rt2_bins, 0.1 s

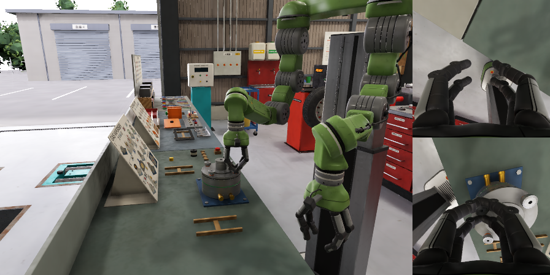R 466 -68 121, 0 0 -100, 86 -51 0, 0, tips 19 -4 146, 18 3 146, -18 4 147, -18 -3 146. L 514 355 100, -1 0 -100, 18 -98 0, 37, tips 19 27 146, 18 -26 147, -18 -26 147, -18 27 146. Base. Camera 1040 719 519, -48 -83 -28, -87 50 -1

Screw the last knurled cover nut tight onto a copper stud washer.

0 128 128 130 128 128 163 251 128 125 128 128 132 129 128 132 129 128 124 129 128 128 128 128 128 128 179 128 128 128 128 128 128 128 128 128 128 128 128 128 128 128
